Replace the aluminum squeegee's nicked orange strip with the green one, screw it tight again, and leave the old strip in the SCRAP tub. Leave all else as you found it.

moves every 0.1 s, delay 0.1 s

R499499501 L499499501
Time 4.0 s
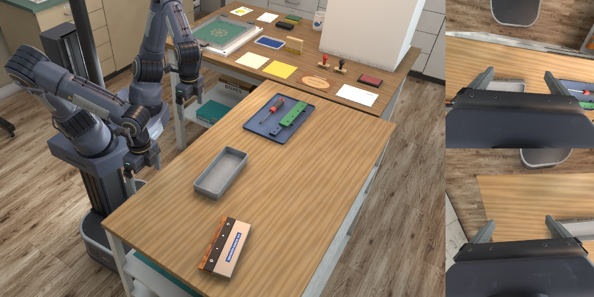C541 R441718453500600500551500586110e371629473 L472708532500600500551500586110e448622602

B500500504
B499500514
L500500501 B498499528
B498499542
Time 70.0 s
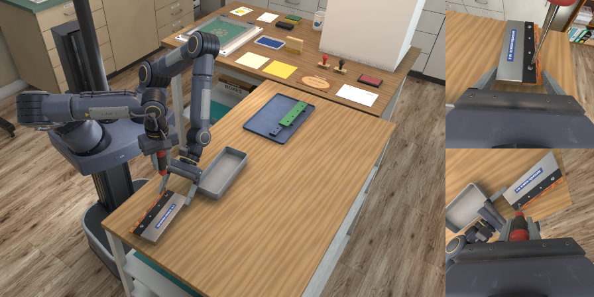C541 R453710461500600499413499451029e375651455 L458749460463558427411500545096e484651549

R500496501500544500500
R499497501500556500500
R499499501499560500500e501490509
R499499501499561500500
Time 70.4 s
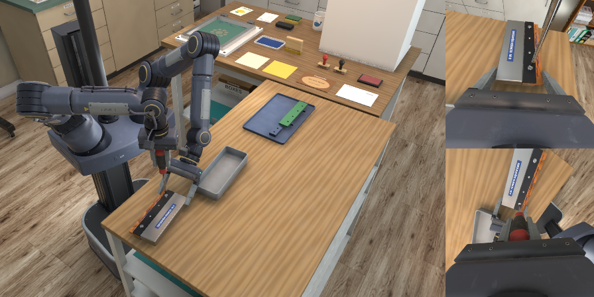C541 R453709461499600500401499515029e375646459 L458749460463558427411500545096e484651549

R500499501500560500500
R500499501500562500500
R499499501500562500500
R499499501500562500500e502492510
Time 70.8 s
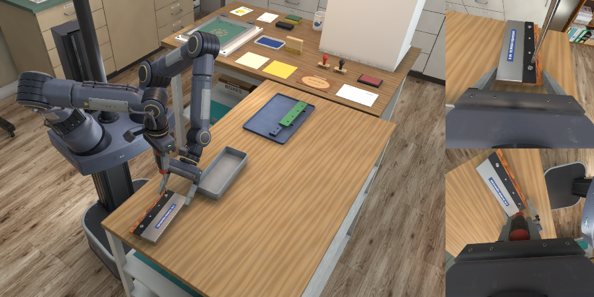C541 R453709461499600500447499585029e376642463 L458749460463558427411500545096e484651549

R499499501500561500500
R500499500500561500500
R500498501500561500500
R499499501500561500500e503494509
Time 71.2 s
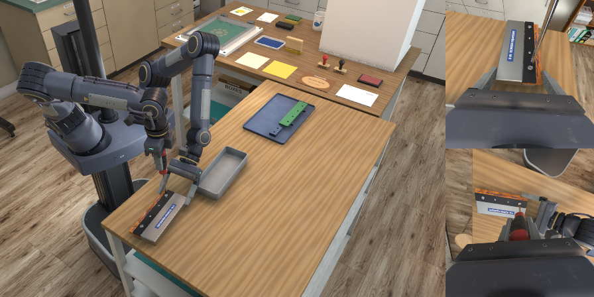C541 R453709461500600501532499595029e376638468 L458749460463558427411500545096e484651549

R499499501500561500500
R499499501500561500500
R500499501500562500500
R499499501500562501500
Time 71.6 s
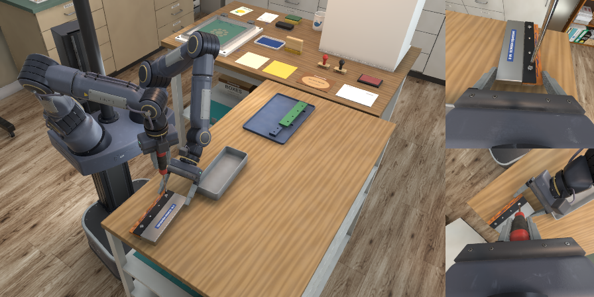C541 R453709461500600501593500537029e377635473 L458749460463558427411500545096e484651549

R499499500500561500500e504496508
R500499501499561500500
R499499501499562500500
R499499501500559500500
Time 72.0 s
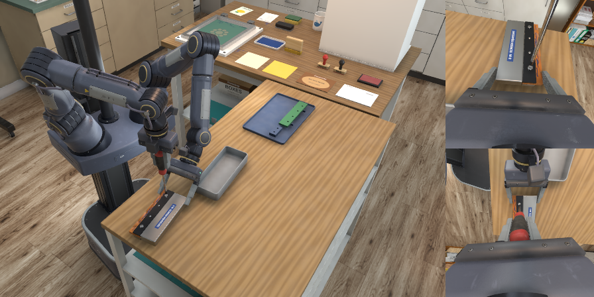C541 R453709461500600500582500443029e379632478 L458749460463558427411500545096e484651549

R499501501500550500500
R500503501500535500500
R499505501500513500500
R499506500500490500500
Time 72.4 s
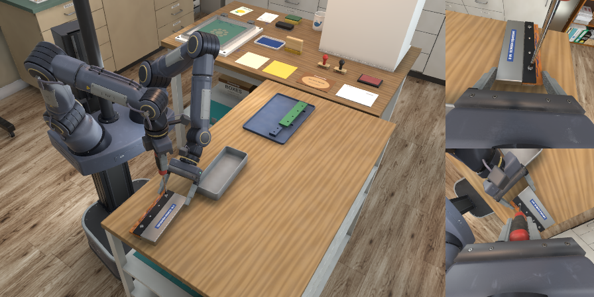C541 R453710461500600500544500410029e380631481 L458749460463558427411500545096e484651549

R499504500500466500500e499505489
R499501501500450500500e498507487
R499501501500442500500
R499501501500439500500
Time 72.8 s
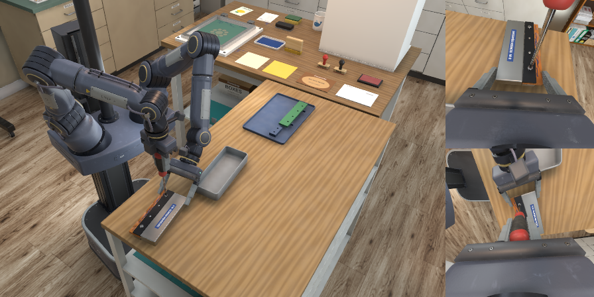C541 R453711461500600500588500453029e379633477 L458749460463558427411500545096e484651549

R499501501500439500500
R499501500500438500500
R499501500500439500500e498509486
R499501500500439500500
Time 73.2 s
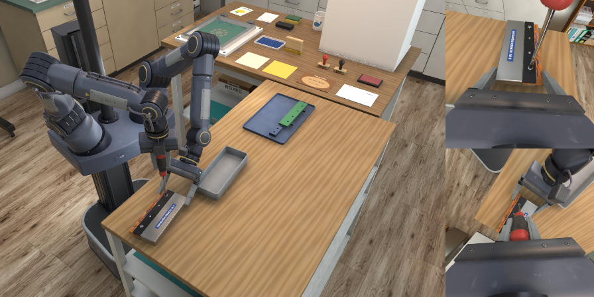C541 R453711461499600501593500537029e378635473 L458749460463558427411500545096e484651549

R499501500500438499500
R500501501500438500500
R500501501500437500500
R500501501500438500500e499511486
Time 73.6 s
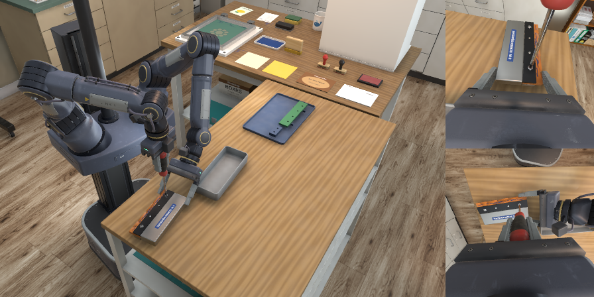C541 R453711461499600500531500595029e377638468 L458749460463558427411500545096e484651549

R499501501501437499500
R499501501501439499500
R499501501500438499500
R499501501500439500500e500512487
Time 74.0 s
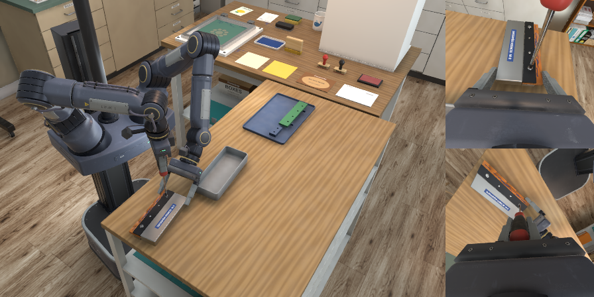C541 R453711461499600500447500585029e376642463 L458749460463558427411500545096e484651549

R500501501500438500500
R500501501500437500500
R499501501500438500500
R499501501500439500500e500515486
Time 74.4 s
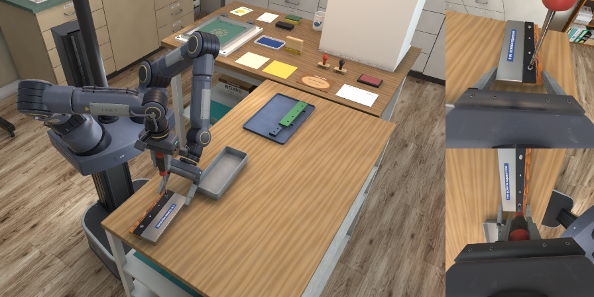C541 R453711461499600499401499514029e375646459 L458749460463558427411500545096e484651549

R499501501501442500500
R499501501501451500500
R499501501500470500500
R499501501500488500500
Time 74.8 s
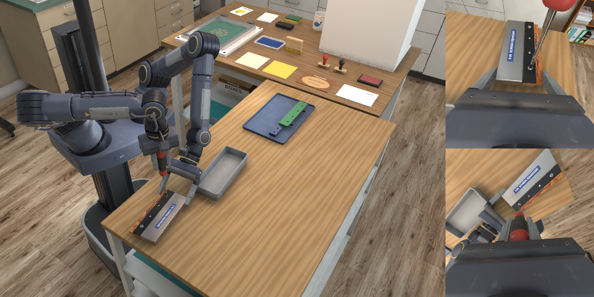C541 R453711461500600499412499452029e375650455 L458749460463558427411500545096e484651549

hold
hold
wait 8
R499498501
R499494501500503500500
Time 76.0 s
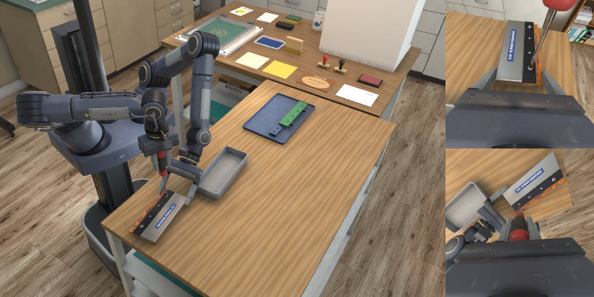C541 R453711461500600499415500447029e375651455 L458749460463558427411500545096e484651549

R499492501500515500500
R499492500500529500500
R497493497500544500500e499491507
R495493494500555500500e497490508
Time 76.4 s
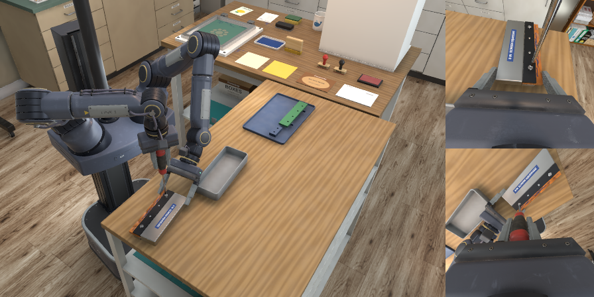C541 R453708460500600500404500473029e374648457 L458749460463558427411500545096e484651549

R494494491499559500500e495489509
R493495489499560500500e495489510
R492496487500561500500e495489510
R492497487500561499500e495490509
